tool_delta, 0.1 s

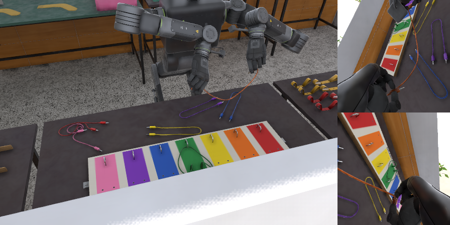R 79 604 838, -52 84 -16, 29 0 -96, 1, tips 18 35 106, 19 57 108, 6 44 67, -10 41 59, -22 41 54. L 357 597 967, 24 97 -9, 34 0 94, 1, tips 18 -34 107, 19 -55 108, 7 -45 63, -10 -43 55, -22 -42 50. Base. Camera 748, -1 65 76, 100 1 0

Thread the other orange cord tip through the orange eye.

R499500501500500500499t500503499i500497499m500500499r500500500l501499500 L501499500500500500499t500493496i501507496m500500500r500500500l500500500 B500534500
